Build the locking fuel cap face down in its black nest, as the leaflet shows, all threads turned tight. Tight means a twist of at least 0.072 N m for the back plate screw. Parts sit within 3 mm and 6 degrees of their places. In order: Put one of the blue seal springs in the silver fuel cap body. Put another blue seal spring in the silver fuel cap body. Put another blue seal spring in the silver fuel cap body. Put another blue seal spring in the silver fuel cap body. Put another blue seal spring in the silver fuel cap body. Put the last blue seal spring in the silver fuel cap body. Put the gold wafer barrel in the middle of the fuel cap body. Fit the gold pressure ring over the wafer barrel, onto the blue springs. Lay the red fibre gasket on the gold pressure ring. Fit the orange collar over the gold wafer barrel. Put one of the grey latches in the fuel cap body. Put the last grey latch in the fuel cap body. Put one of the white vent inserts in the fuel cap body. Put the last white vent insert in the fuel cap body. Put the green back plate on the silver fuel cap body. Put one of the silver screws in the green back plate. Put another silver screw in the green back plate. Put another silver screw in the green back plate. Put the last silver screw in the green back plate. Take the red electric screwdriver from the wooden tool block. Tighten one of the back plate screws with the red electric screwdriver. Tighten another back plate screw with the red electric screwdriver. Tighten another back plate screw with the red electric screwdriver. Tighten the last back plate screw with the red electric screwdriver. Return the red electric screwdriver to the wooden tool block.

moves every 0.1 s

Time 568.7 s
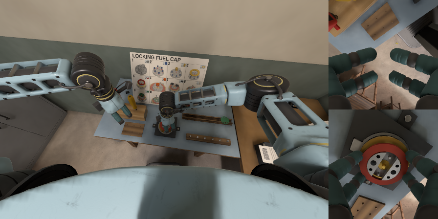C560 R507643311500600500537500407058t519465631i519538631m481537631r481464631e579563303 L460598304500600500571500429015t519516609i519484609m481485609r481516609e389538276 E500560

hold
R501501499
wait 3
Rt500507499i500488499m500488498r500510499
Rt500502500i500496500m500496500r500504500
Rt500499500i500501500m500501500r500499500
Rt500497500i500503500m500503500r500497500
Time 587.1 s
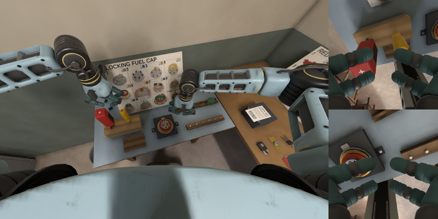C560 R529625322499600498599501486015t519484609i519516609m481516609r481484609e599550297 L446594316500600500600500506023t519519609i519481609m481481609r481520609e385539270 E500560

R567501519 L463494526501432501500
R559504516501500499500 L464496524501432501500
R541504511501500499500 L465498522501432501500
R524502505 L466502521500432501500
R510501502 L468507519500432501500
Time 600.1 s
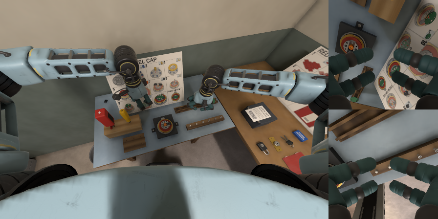C560 R550626328500600500599500486015t519484609i519516609m481516609r481484609e611549288 L474606324501600500435500576023t519520609i519481609m481481609r481519609e407538294 E500560

L425499528500484501500
L424500528500484501500
L424500528500484501500
L424500528500484501500
L424500528500484501500
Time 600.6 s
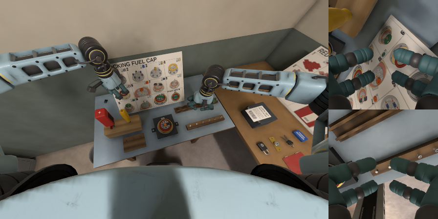C560 R550626328500600500599500486015t519484609i519516609m481516609r481484609e611549288 L446605335501600500420501560023t519520609i519481609m481481609r481519609e393539282 E500560

L424500528500484501500
L424501529500484501500
L425506529501484501500e494502492
L428513527501484501500
L436528524501484501500
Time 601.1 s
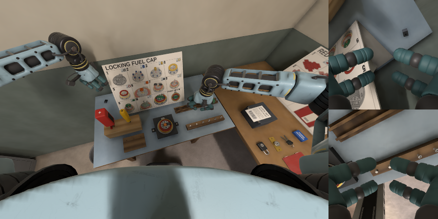C560 R550626328500600500599500486015t519484609i519516609m481516609r481484609e611549288 L418608346501600499410501543023t519520609i519481609m481481609r481519609e389541276 E500560

L448544519501484501500
L463560513500484502500
L477571508501484502500
L486576504501484502500
L492577502501484501500
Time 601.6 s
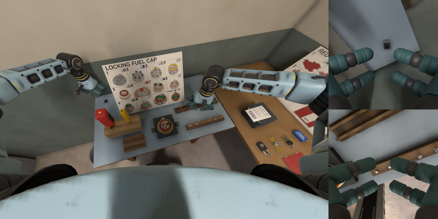C560 R550626328500600500599500486015t519484609i519516609m481516609r481484609e611549288 L406631351501600499403501523023t519520609i519481609m481481609r481519609e392548280 E500560

L495571500501486501500
L496561500501488501500
L498545499
L499530499
L500517498
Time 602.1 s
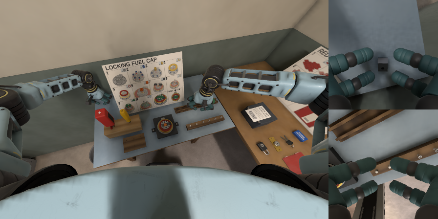C560 R550626328500600500599500486015t519484609i519516609m481516609r481484609e611549288 L405651352500600499401500511023t519520609i519481609m481481609r481519609e398558285 E500560

hold
hold
hold
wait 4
L501498499
hold
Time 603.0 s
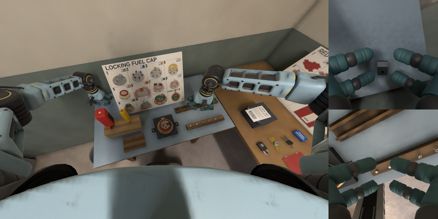C560 R550626328500600500599500486015t519484609i519516609m481516609r481484609e611549288 L405652352500600500401500510023t519520609i519481609m481481609r481519609e398559285 E500560

hold
L501499499
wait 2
L501503498
L501506498
L501508498
L501508499501500500500
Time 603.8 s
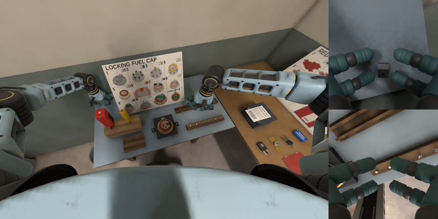C560 R550626328500600500599500486015t519484609i519516609m481516609r481484609e611549288 L405654352500600500401500510023t519520609i519481609m481481609r481519609e399560285 E500560

L501506499
hold
hold
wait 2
Lt500495500i500505500m500505500r500495500
hold
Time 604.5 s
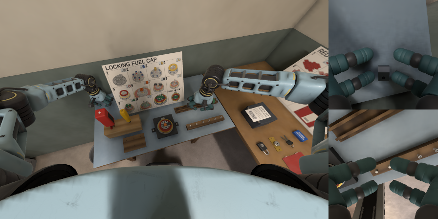C560 R550626328500600500599500486015t519484609i519516609m481516609r481484609e611549288 L405656352500600500401500510022t519519609i519481609m481481609r481519609e399561285 E500560

Lt500495500i500505500m500505500r500495500
Lt500495500i500505500m500505500r500495500
Lt500495500i500505500m500505500r500495500
Lt500495500i500505500m500505500r500495500
Lt500495500i500505500m500501500r500500499
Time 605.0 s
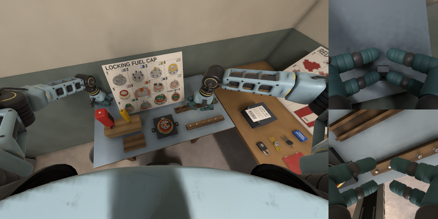C560 R550626328500600500599500486015t519484609i519516609m481516609r481484609e611549288 L405655352500600500401500510006t519511609i519489609m481488609r481512609e399561285 E500560

Lt500495500i500505500m500499500r500501500
Lt500495500i500505500
Lt500500499i500502498m500502499r500497499
Lt500498498i500505496m500507497r500493497
Lt500499499i500502498m500505499r500495499
Lr500496499
Lt500499500
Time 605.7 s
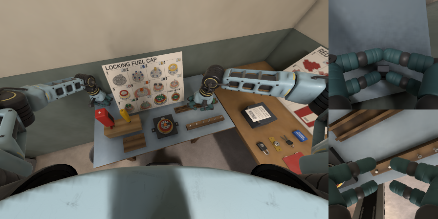C560 R550626328500600500599500486015t519484609i519516609m481516609r481484609e611549288 L405655352500600501401500510000t519506609i519493609m481489610r481512610e399561286 E500560

L500499499m500504498
L500496499
L500485498500502500500
L501470498500505500500e491483497
L502453497500508500500e486475493
L502438497500511500500e483470488
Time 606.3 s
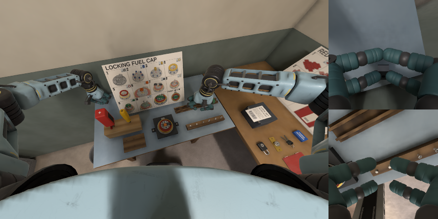C560 R550626328500600500599500486015t519484609i519516609m481516609r481484609e611549288 L406646351500600501401500515000t519506609i519493609m481489610r481511610e396556284 E500560

L503429496499514500500e483470485
L503424497499515500500e486470487
L506423495499515500500
L511423493499515500500
L521429488499516500500
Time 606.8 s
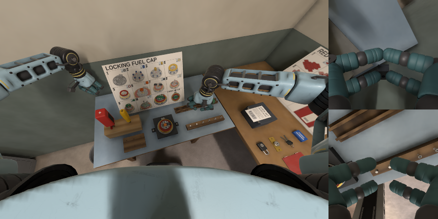C560 R550626328500600500599500486015t519484609i519516609m481516609r481484609e611549288 L408618350500600501406499534000t519506609i519493609m481489610r481511610e390545278 E500560

L535440481499516500500
L549455475499516500500
L559472469499516500500
L566485466499516500500
L569493465499516499500e506494508
